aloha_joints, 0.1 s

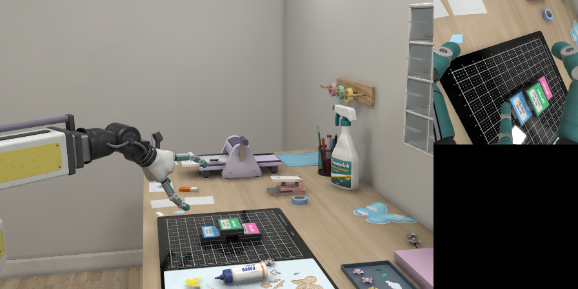R joints 55 5 5 1 -40 82, 422 -519 124, 46 -62 -64, -76 -64 8, 128, tips 0 -72 147, 63 36 147, -62 36 147. Torso joints 552. Camera -968 -439 548, 97 -12 -22, -13 -99 -3
[0.955, 0.005, 0.005, 0.026, -0.695, 1.437, 0.90, 0.000, -0.072, 0.147, 0.063, 0.036, 0.147, -0.062, 0.036, 0.147, 0.552]

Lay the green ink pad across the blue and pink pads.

done
